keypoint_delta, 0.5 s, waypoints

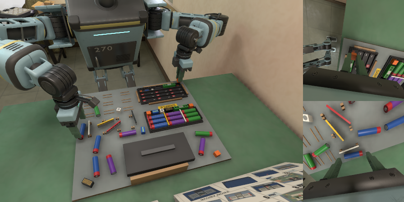R -248 487 354, 0 100 0, 11 0 -99, 75. L 152 484 651, -1 100 -1, 26 0 -97, 15. Base. Camera 546, 2 71 71, 100 -3 0

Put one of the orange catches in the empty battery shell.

R496509500 L499513500499499504501499495 B500500500
